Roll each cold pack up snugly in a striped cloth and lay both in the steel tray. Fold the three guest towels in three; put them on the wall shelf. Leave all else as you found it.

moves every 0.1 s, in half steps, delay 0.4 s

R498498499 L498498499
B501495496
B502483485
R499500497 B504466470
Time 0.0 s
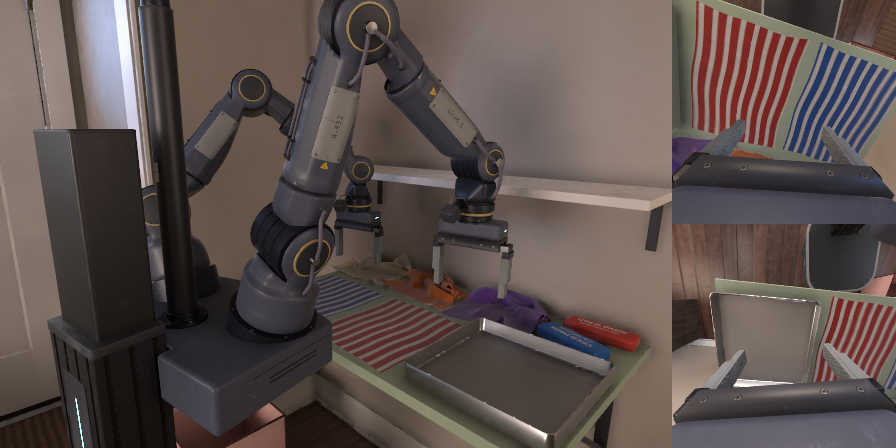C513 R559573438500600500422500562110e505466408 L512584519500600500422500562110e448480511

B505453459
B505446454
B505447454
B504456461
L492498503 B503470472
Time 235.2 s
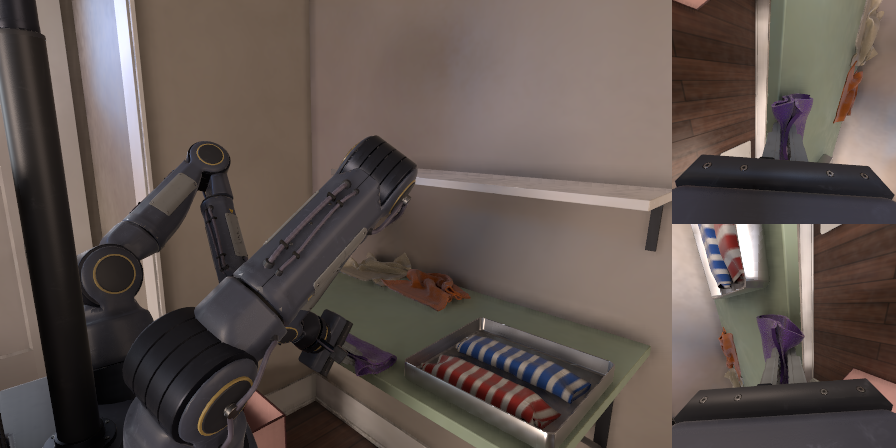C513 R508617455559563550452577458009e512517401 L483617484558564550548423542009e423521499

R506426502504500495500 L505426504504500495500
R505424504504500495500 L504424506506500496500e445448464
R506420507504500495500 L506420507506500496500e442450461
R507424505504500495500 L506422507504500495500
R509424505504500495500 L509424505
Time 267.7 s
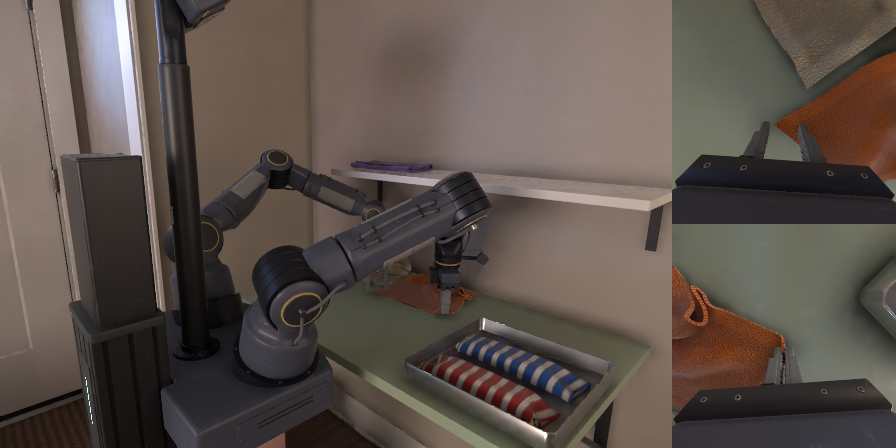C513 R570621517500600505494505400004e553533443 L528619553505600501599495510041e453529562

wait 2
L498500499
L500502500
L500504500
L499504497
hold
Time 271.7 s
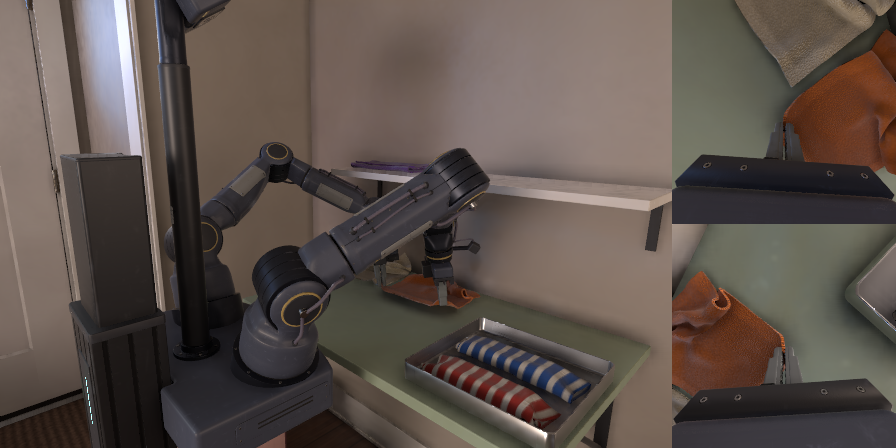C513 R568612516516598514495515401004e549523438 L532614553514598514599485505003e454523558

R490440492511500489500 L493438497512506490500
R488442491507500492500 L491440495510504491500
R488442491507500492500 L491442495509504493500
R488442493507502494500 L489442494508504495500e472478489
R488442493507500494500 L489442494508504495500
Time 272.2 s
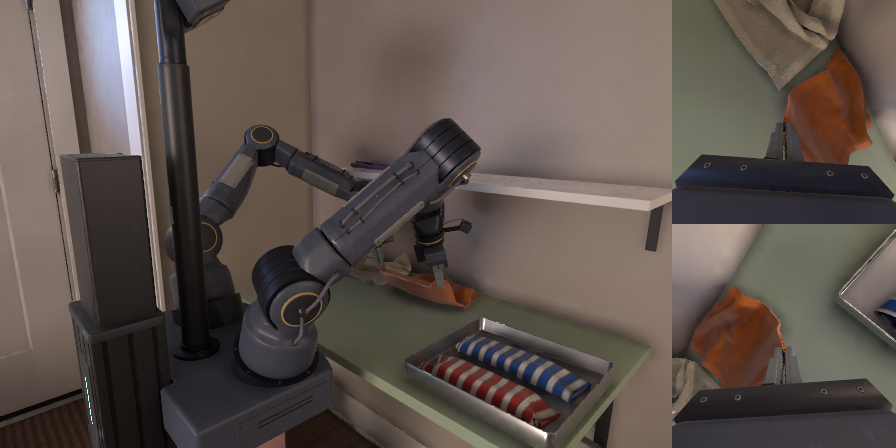C513 R565598514529592525497527404004e542511430 L530599553527593524596473497003e446511554

R488440493505500493500 L489440496507504492500
R488440491505500493500 L489440494507504492500
R488438493507500494500 L489440494508504495500
R490442492507500494500 L490442492508504495500
R490440492507500492500 L492440493508502495500
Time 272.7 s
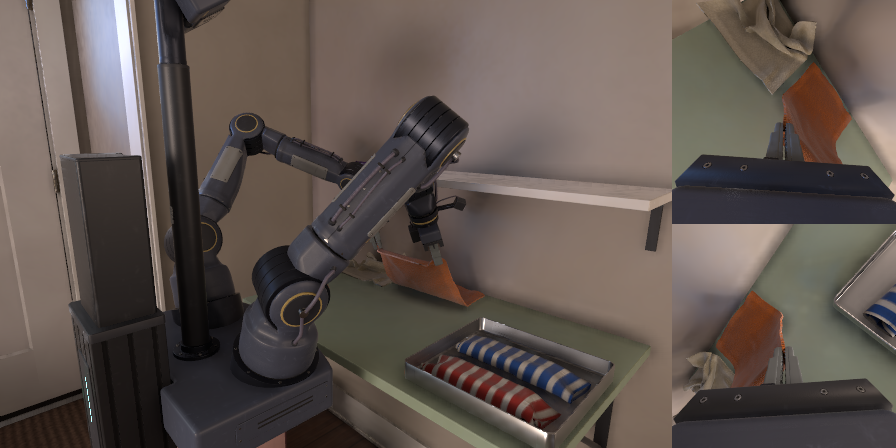C513 R563583512535589530499533405004e535502423 L528583551534589530594467491003e438504550

R490440492507500492500 L492440493507502492500
R490438492507500492500 L492438493507500492500
R489440494507500494500 L490440492505500491500
R492440493507500494500 L492440493505500491500
R492440493507500492500 L491442495507500494500
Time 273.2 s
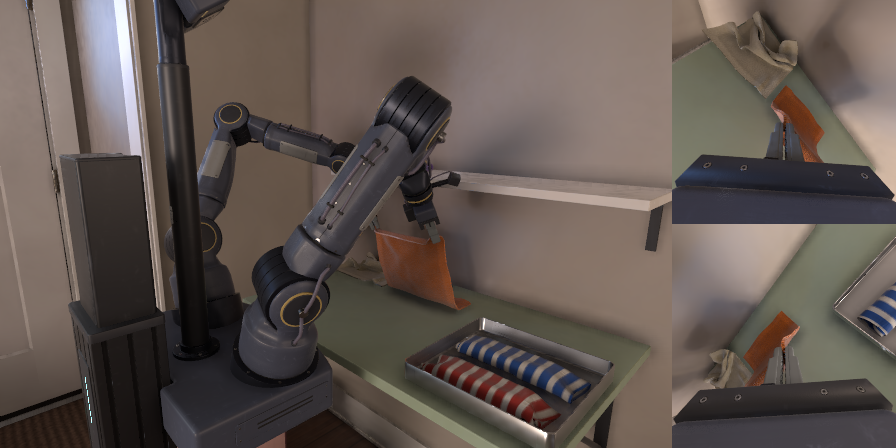C513 R560567511540585535501538407004e526496416 L526568550540585535592463486003e430497545

R492438493507500492500 L492440493507500494500
R489440494505500491500 L490440492507500492500
R491442495505500491500 L492440493507500492500
R491446495507500494500 L491446495505500493500
R494452493506500496500 L493452495505500493500
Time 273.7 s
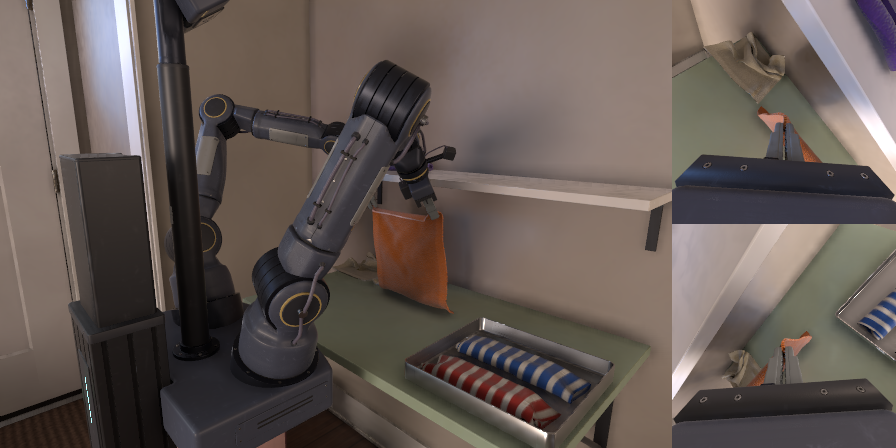C513 R558552509545580540503543410004e517491410 L524552548545580540589458484003e422492540

R495464496504500495500 L495466496
R497478497 L497478497503500497500
R498490499 L498490499
hold
hold
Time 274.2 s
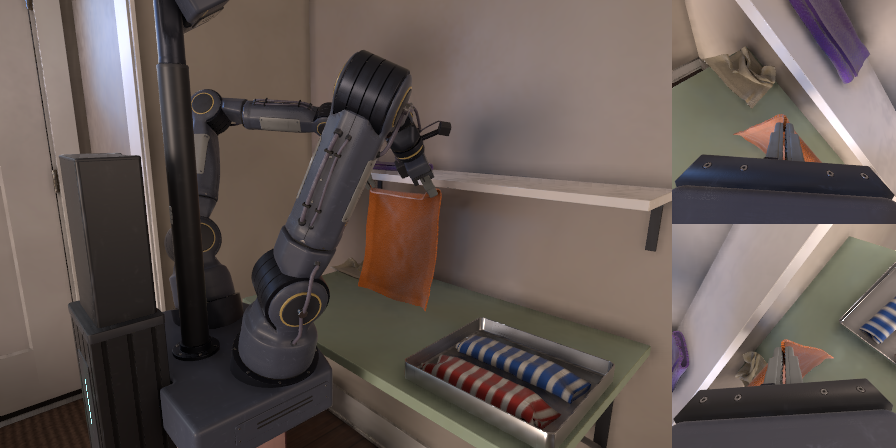C513 R556538507550575543506547412004e510488406 L523539547550575544586453481003e417490535

hold
hold
hold
hold
hold
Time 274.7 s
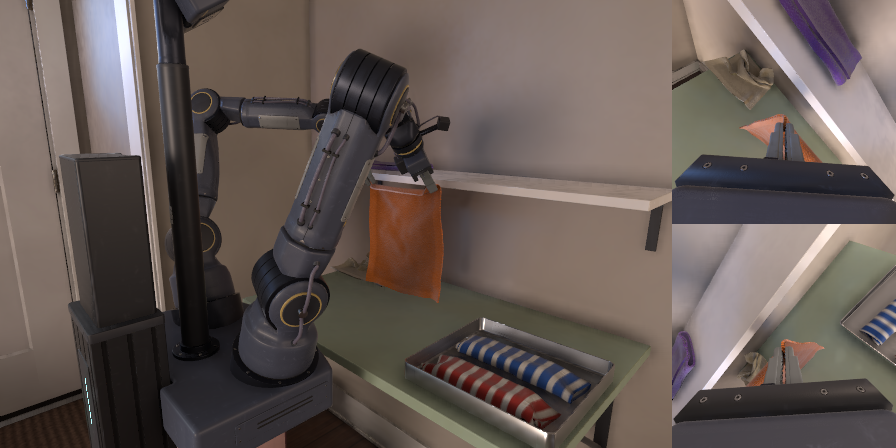C513 R556536507551575543506547412004e509488406 L523537547550574544586453481003e416489535

hold
hold
hold
hold
hold
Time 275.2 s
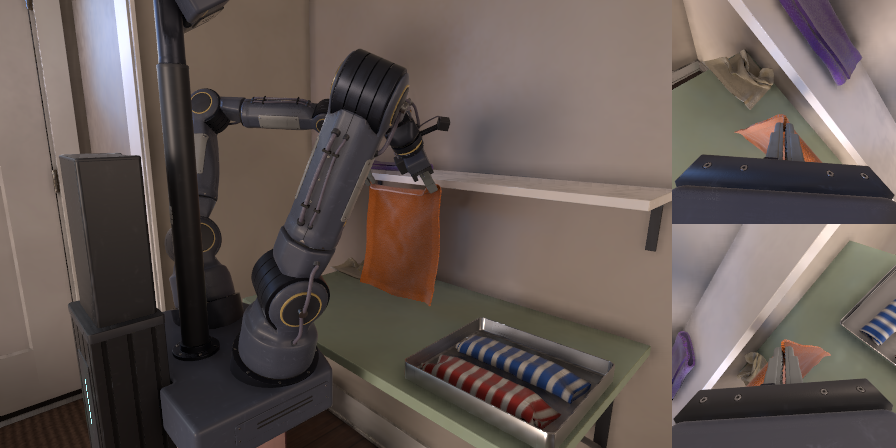C513 R556536507551575543506547412004e509488406 L523537547550574544586453481003e416489535

hold
hold
hold
hold
hold
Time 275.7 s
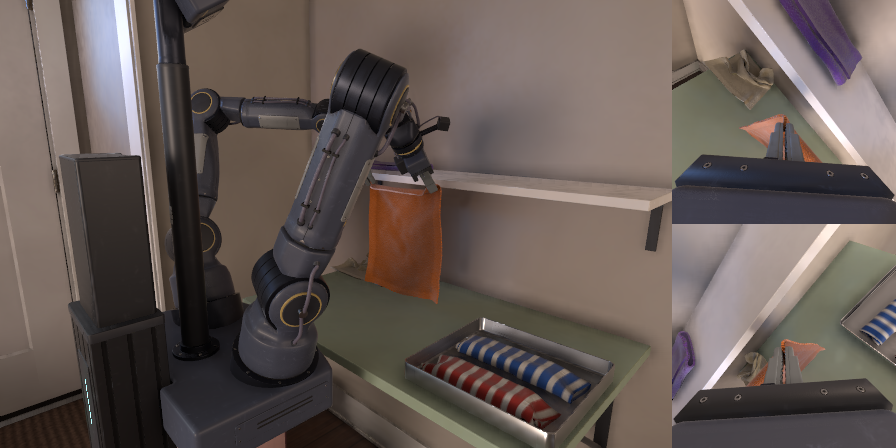C513 R556536507551575543506547412004e509488406 L523537547550574544586453481003e416489535

hold
hold
hold
hold
hold
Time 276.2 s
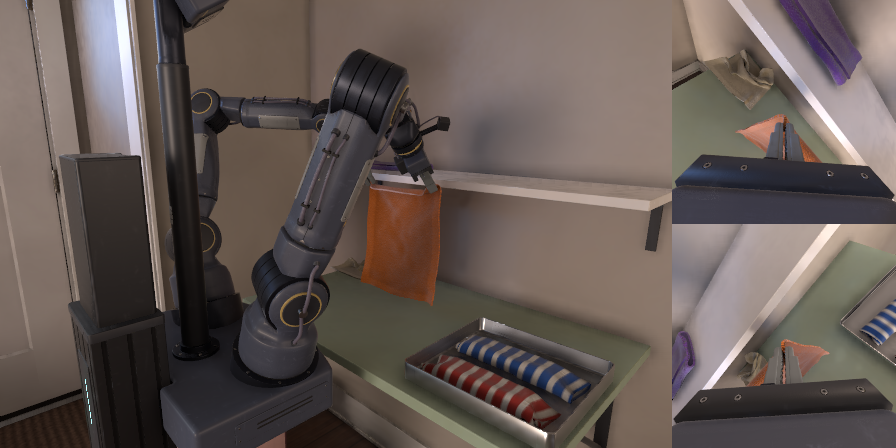C513 R556536507551575543506547412004e509488406 L523537547550574544586453481003e416489535

hold
hold
hold
hold
hold
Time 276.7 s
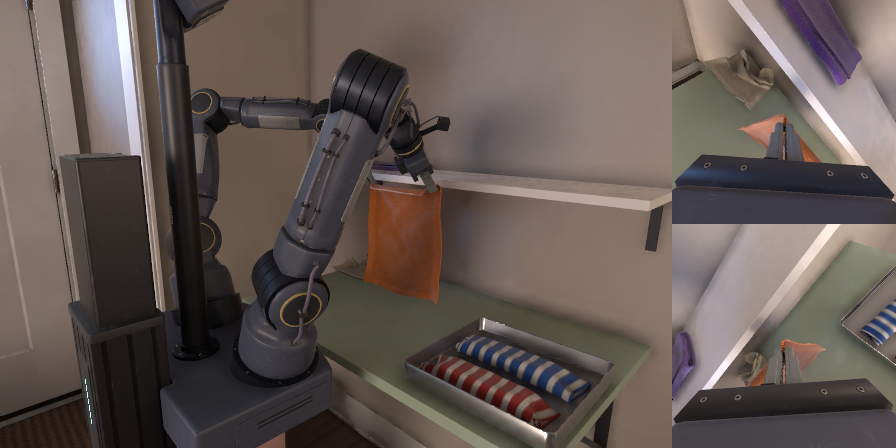C513 R556536507551575543506547412004e509488406 L523537547550574544586453481003e416489535

hold
hold
hold
hold
hold
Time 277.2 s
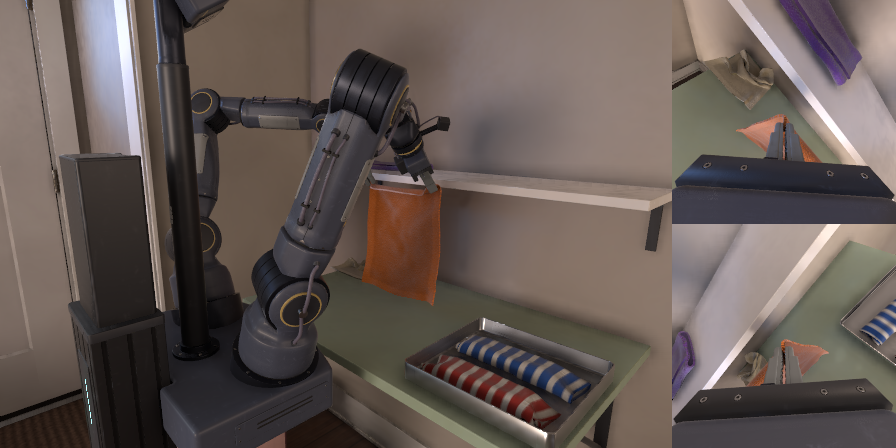C513 R556536507551575543506547412004e509488406 L523537547550574544586453481003e416489535

hold
hold
hold
R499504497 L496502499
R497510497 L495508496
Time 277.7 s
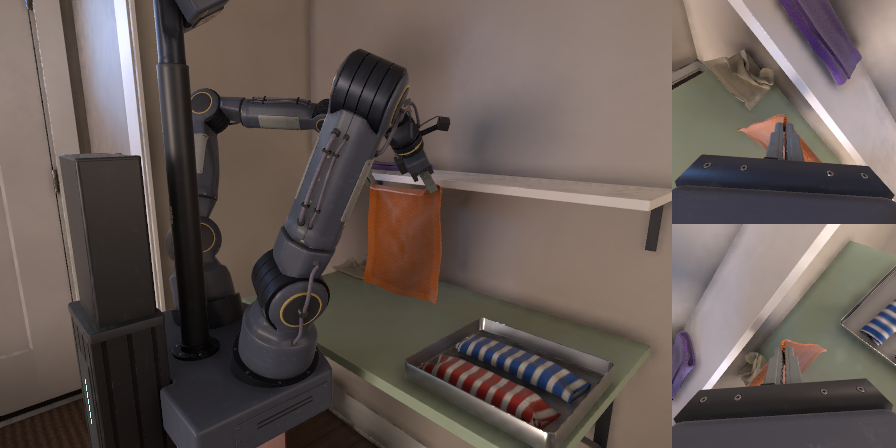C513 R556536507551575543506547412004e509488406 L523537547550574544586453481003e416489535

R493520495 L493518495498502499500
R488528491499500502500 L489526494497502501500e495502507
R483534487 L483532489e495502507
R480536484499500504500 L479534483497500503500e493500502
R474532477499500504500 L474532477497500503500
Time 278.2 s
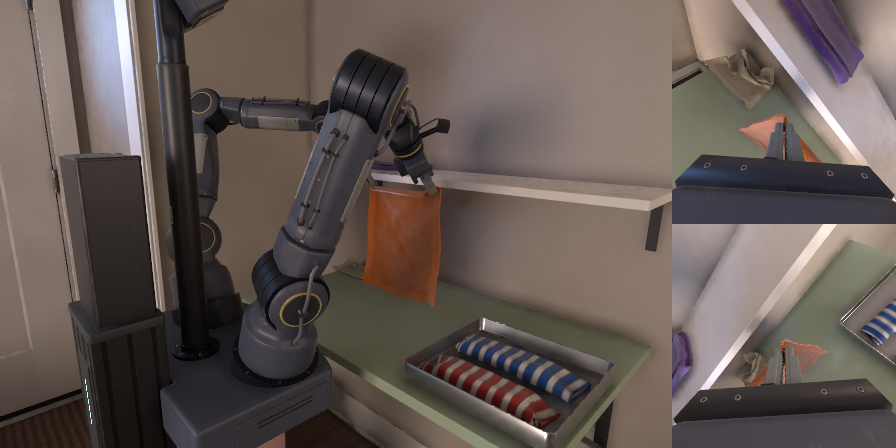C513 R556538507551575543506547412004e509488406 L522538546550574544586453481003e416489535

R471530474499500504500 L471530476497500503500
R468530473496500505500 L468528473496500505500
R468528473493500506500 L466528472495500507500
R466526472493500506500 L466526472495500507500
R466526470496500505500 L466526470496500505500
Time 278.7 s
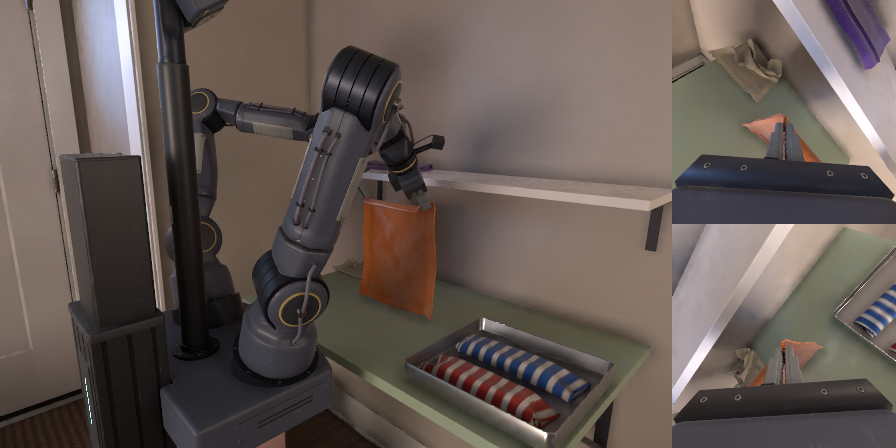C513 R552547503549577542505546411004e506487404 L518547542549577542587454482003e414489535

R466526470496500505500 L468526473493500506500
R468528473495500507500 L469528473493500506500
R471530476493500508500 L469530473493500506500
R471534474493500508500 L469532473495500509500
R471532474495500509500 L471532476495500509500
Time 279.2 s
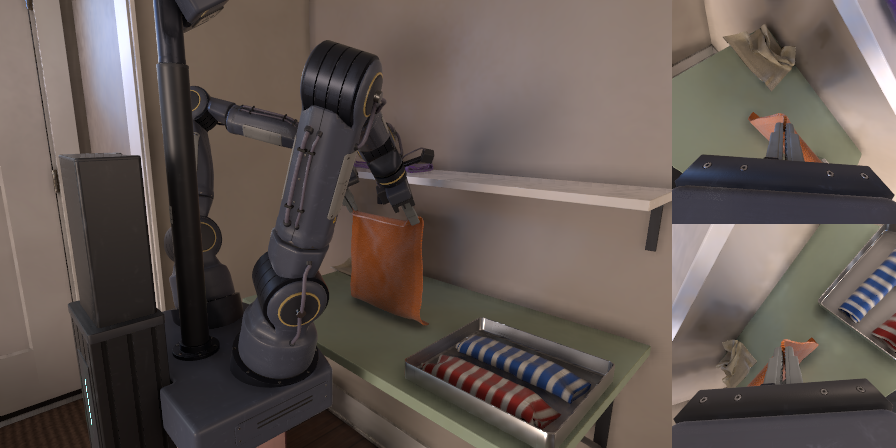C513 R543555496545580539503542409004e500486401 L509555535545581539589458483003e410488532

R471534476495500509500 L471534476493500508500
R474530479493500506500 L474532479493500506500
R479528483494500504500 L479528483495500507500
R485520488496500505500 L485520488496500505500
R490512492 L491512490
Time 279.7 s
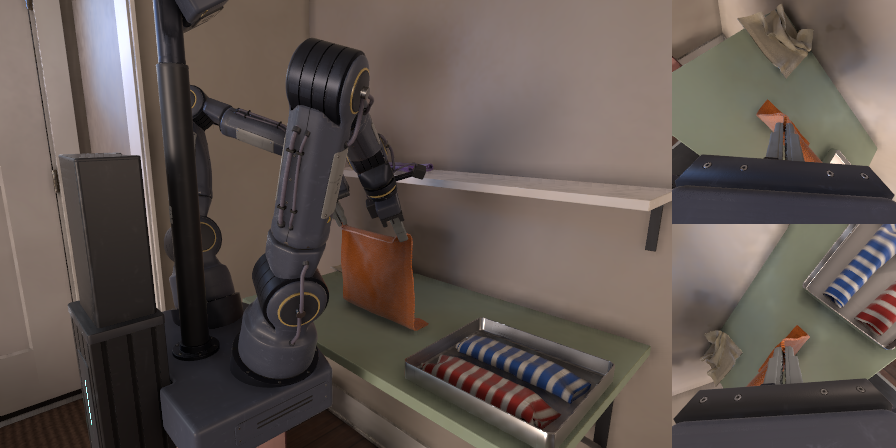C513 R536563490539585534500537407004e495485399 L502563529539585534592463486003e408487531

R494504493 L493506495499500502500
R497500497
hold
hold
hold
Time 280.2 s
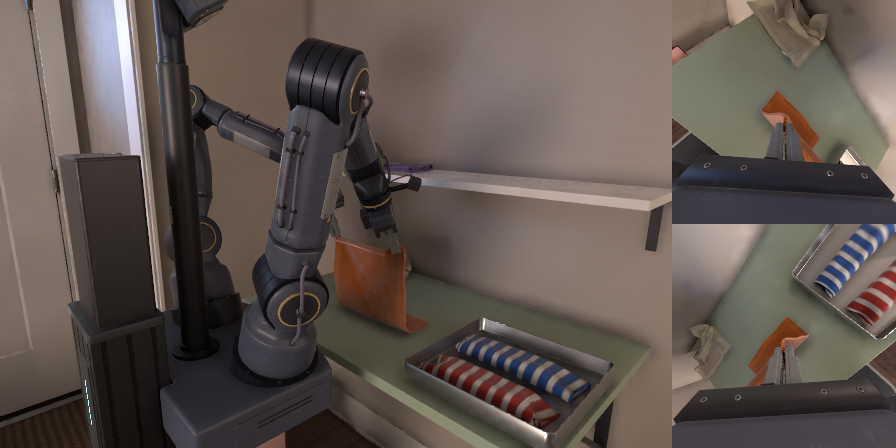C513 R532569487536588531499534406004e495485399 L498569526536588531593466487003e408487531

R500500500 L500498500
R501500503 L502498501 B498500500
R503498503 L503498503 B497500500
R503498503 L505498504 B495500500
R507498505 L506498507 B495500500
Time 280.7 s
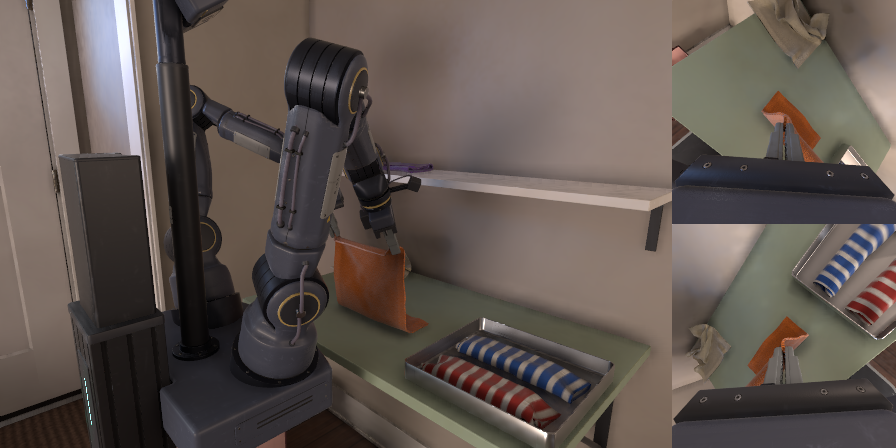C513 R532569486536588531499534406004e495485398 L498569526536588531593467487003e408487531

R510498508 L507500509 B493499500
R509498510 L507500509 B493499500
R509500510 L511498511 B491500500
R511498511 L512498513 B491500500
R512498513 L511498515 B489500500
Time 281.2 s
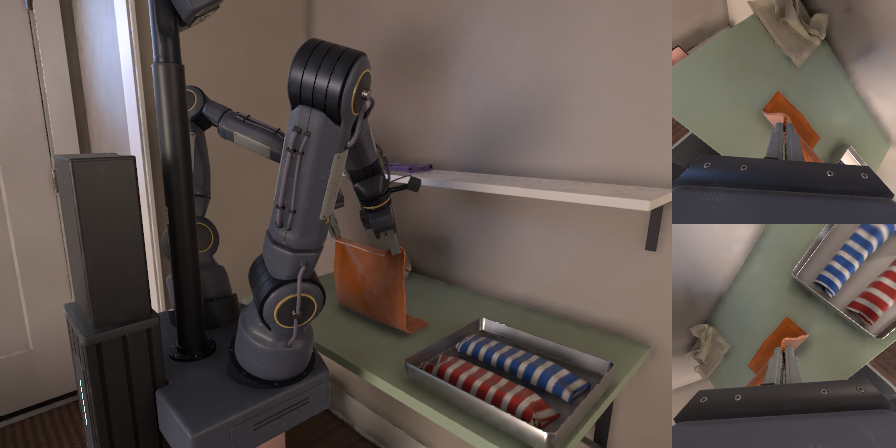C513 R532569487536588531499534406004e496486398 L498569526536588531593467487003e408488531

R516498515 L514500514 B489499500
R518498515e536510512 L516498515 B488499500
R517498517e538510512 L519498518 B487499500
R519500518e533510515 L519500518 B486500500
R519498518 L518498520 B485500500
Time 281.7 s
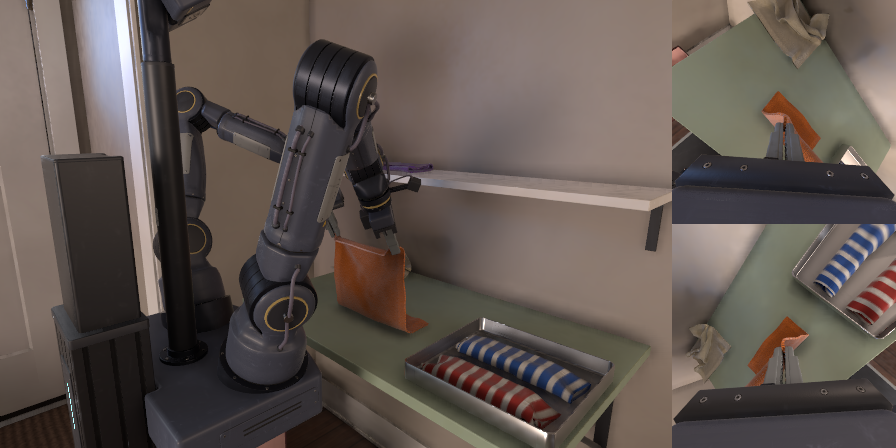C513 R532569487535588531499534406004e498486397 L498569526536588531593467487003e407489530

R521498519 L518498520 B485499500
R522498521 L522498521 B484499499
R522498521 L522498521 B484499499
R522498521 L522498521 B483499500
R522500521 L521498523 B483499500
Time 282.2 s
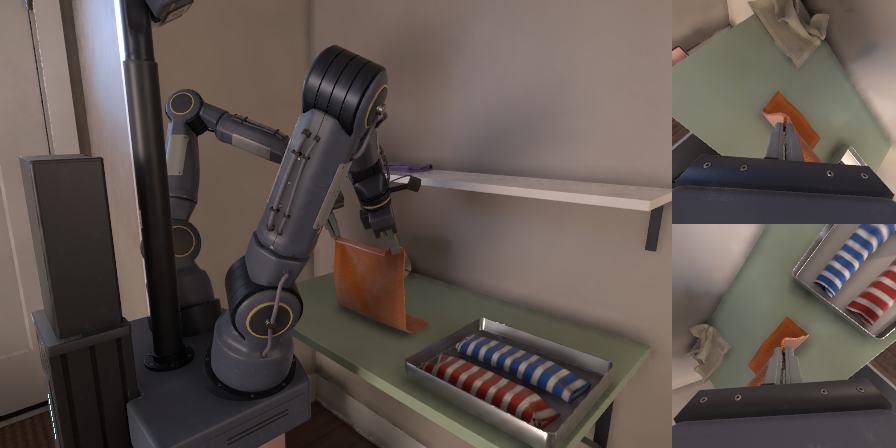C513 R532569487535588531499534406004e501489396 L498569526536588531593467487003e406490528

R524498522 L522500521 B483500500
R523498524 L523498524 B483500500
R525500524 L525500524 B482499500
R524498522 L523498524 B482499500
R524498522 L524498522 B482499500
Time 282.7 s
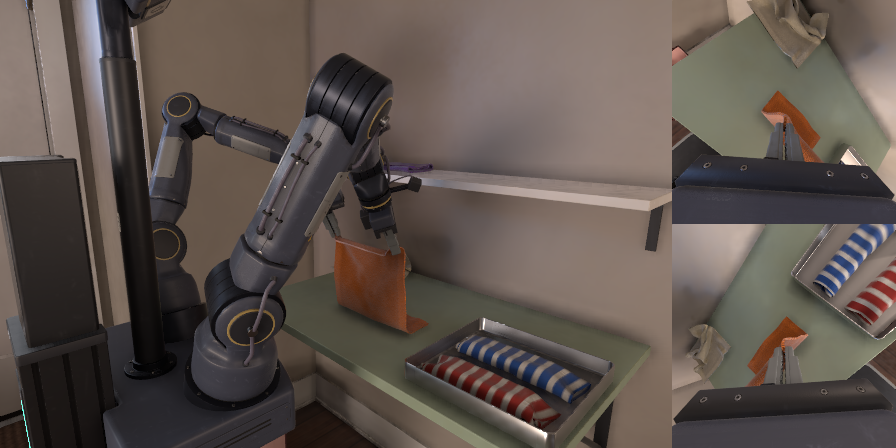C513 R532569486536588531499534406004e502492395 L498569525536588531593467487003e405492525

R523498524 L523498524 B482499500
R525498524 L523500524e521516519 B482499500
R524498522 L522498521 B483499500
R522498521 L521498523 B483499500
R522498521 L521498523 B483499500
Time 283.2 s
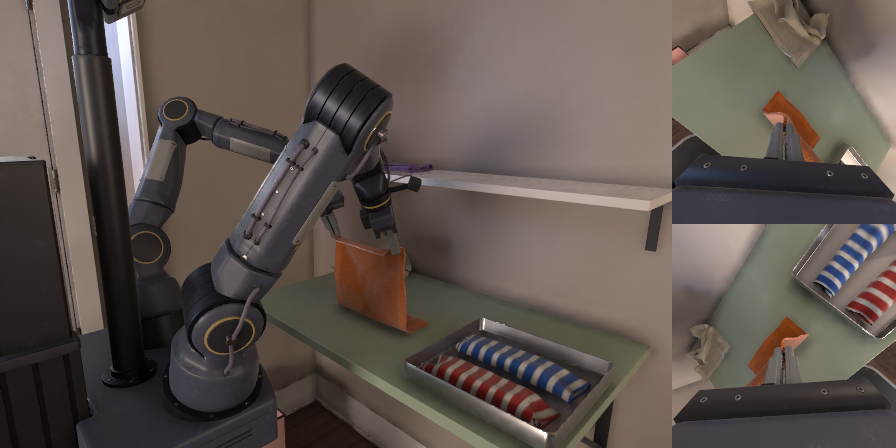C513 R532569486535588531499534406004e502495394 L498569526536588531593467487003e403495522

R520498520 L520498520 B484500500
R520500520 L520498520 B485500499
R520498520 L520500520 B485499499
R519498518e520518516 L519498518 B486499500
R518498515 L518498515 B487499500
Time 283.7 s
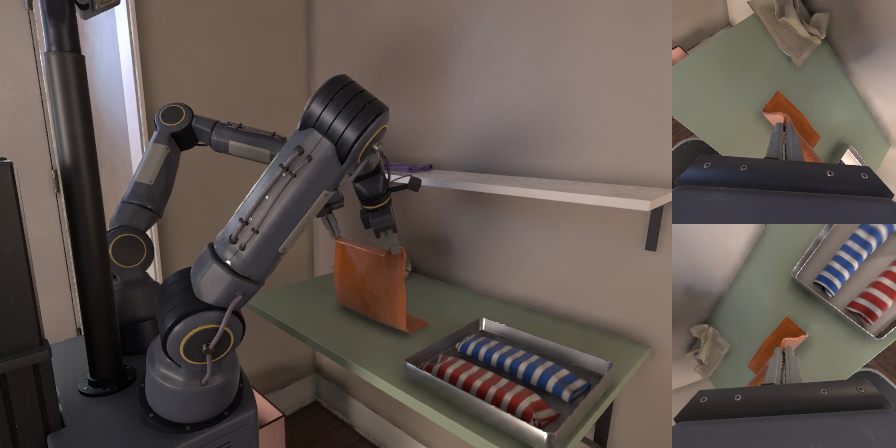C513 R532569486535588531499534406004e500498393 L498569525536588531593467487003e401499519

R518500515 L517498517 B487500500
R513498516 L513498516 B488500500
R512496513 L512498513 B489500500
R513498511 L512498513 B490499500
R514500509 L513498511 B491499500
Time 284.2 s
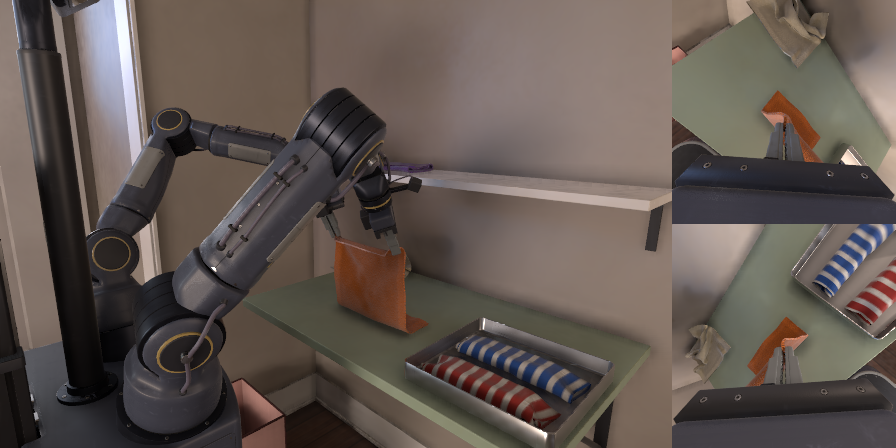C513 R532569486536588531498534406004e499502392 L498569525536588531593467487003e400502516

R510498508 L510498508 B492500500
R509498510 L507498509 B493500500
R505498508 L505500508 B494500500
R504498506 L504498506 B495499500
R503498503 L503498503 B497500500
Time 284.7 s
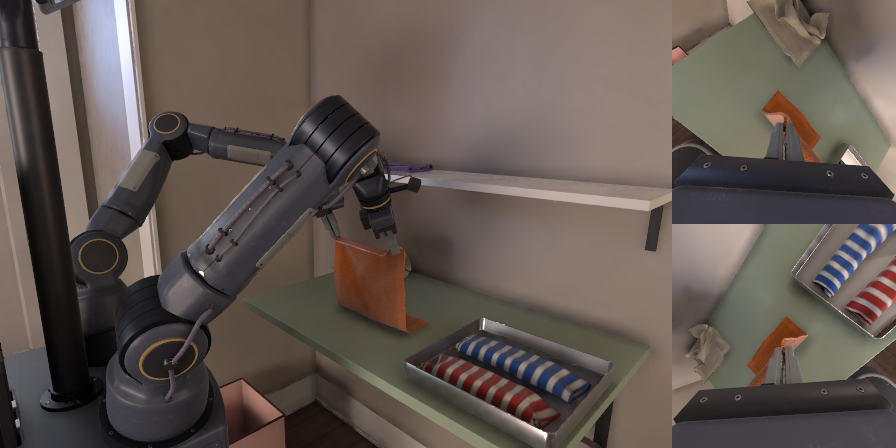C513 R532569486536588531499534406004e497504391 L498569525536588531593467487003e400504513

R502498501 L502498501 B498500500
R502498501
R500498500
hold
hold
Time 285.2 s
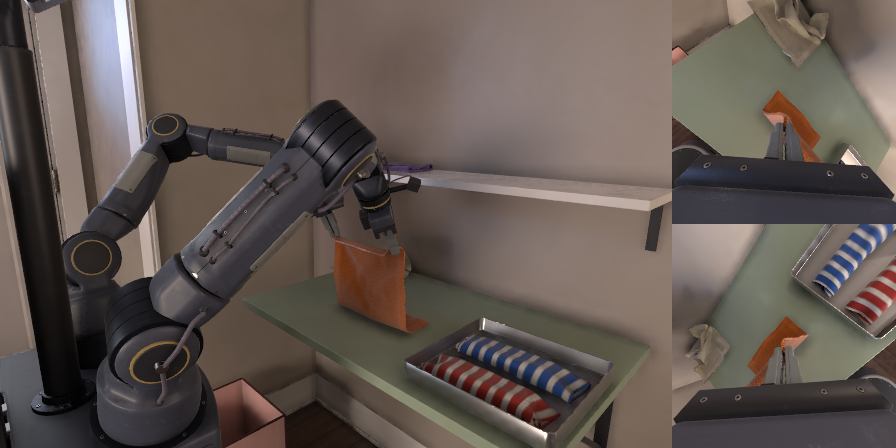C513 R532569486536588531499534406004e496506392 L498569525536588531593467487003e399505512

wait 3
R495502496 L495502496
R492506493499500502500 L492508493499500502500
R486514486497500503500 L485514488499500504500
R479522481497500503500 L479522483496500505500
R472528477496500505500 L472528479496500505500
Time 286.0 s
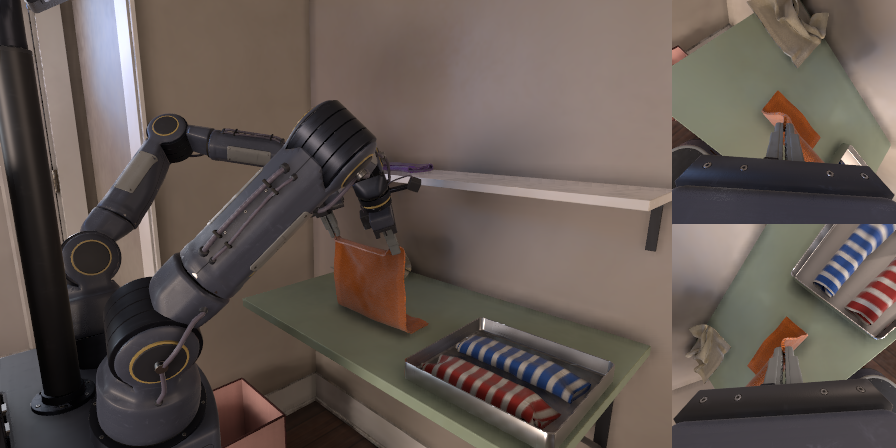C513 R532569486536588531499534406004e496506392 L498569525536588531593467487003e399505511

R469530473494500504500 L469532475496500505500
R468532473494500504500 L468530473495500507500
R468532473493500506500 L468530473493498506500
R468530471495500507500 L468530473495498507500
R468530471495500507500 L468532473495500507500
